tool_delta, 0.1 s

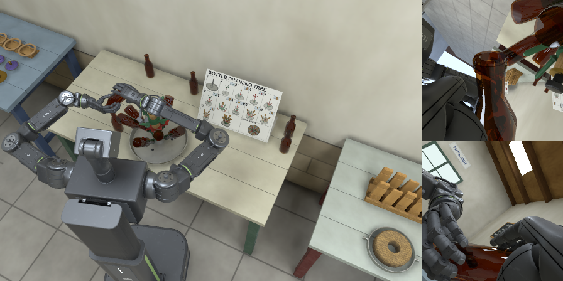R -418 1283 1067, -57 65 50, -64 -74 21, 65, tips 12 2 105, 17 81 107, 3 78 105, -10 80 102, -23 79 90. L -449 1312 1066, 86 -6 51, -49 -39 78, 43, tips 13 -12 104, 17 -67 105, 4 -69 105, -10 -66 102, -23 -62 92. Base. Camera 1727, -1 84 54, 100 1 0

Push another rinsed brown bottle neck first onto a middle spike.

R500500500500500500502t500497500i500503499m500501499r500501500l500502499 L500500500500500500486t501464488i500519496m500513497r501506499l500500500 B500500500
